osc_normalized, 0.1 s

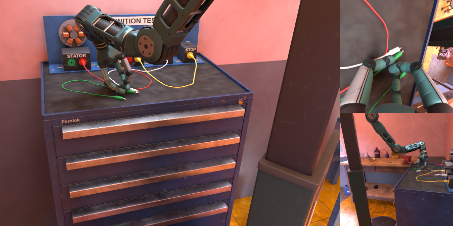R 460 -110 982, -49 -8 -87, -56 79 25, 11, tips 0 -14 152, -9 -5 134, -14 8 152. Base. Camera -199 643 1418, 48 -74 -47, -83 -56 5

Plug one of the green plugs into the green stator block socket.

[0.000, 0.000, 0.000, 0.000, 0.000, 0.000, 0.82, 0.000, -0.009, 0.002, 0.000, 0.000, 0.000, 0.000, 0.000, 0.000, 0.000, 0.000, 0.000]
